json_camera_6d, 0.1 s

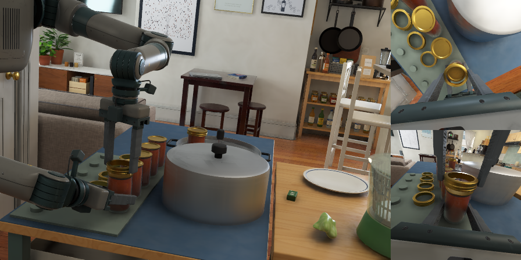R -200 175 1201, 44 17 88, 85 22 -47, 65. L -194 89 1173, -11 96 26, 84 22 -49, 73. Base. Camera 535, 10 -96 -25
{"right": {"position": [-0.200, 0.175, 1.201], "rotation": [0.275, -0.960, 0.052, 0.855, 0.219, -0.471], "gripper": 0.065}, "left": {"position": [-0.194, 0.089, 1.173], "rotation": [0.531, -0.163, 0.832, 0.841, 0.224, -0.493], "gripper": 0.073}, "base": [0.000, 0.000, 0.000]}

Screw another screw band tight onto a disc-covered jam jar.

{"right": {"position": [-0.199, 0.175, 1.202], "rotation": [0.274, -0.960, 0.053, 0.855, 0.218, -0.472], "gripper": 0.057}, "left": {"position": [-0.195, 0.103, 1.177], "rotation": [0.530, -0.161, 0.832, 0.841, 0.222, -0.493], "gripper": 0.067}, "base": [0.000, 0.000, 0.000]}
